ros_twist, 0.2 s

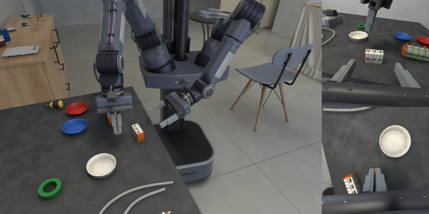R 536 -390 89, 24 -2 -97, 5 -100 3, 3. L 462 -240 61, 25 -91 -32, -96 -27 0, 88. Camera 1107 -363 568, -80 17 -57, 21 98 0

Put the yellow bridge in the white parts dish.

right_twist: {linear: {x: 0.132, y: -0.127, z: -0.003}, angular: {x: -0.03, y: -0.53, z: -0.43}}
right_gripper: {position: 0.000}
left_twist: {linear: {x: -0.060, y: 0.097, z: 0.155}, angular: {x: -0.01, y: -0.01, z: 0.00}}
left_gripper: {position: 0.088}
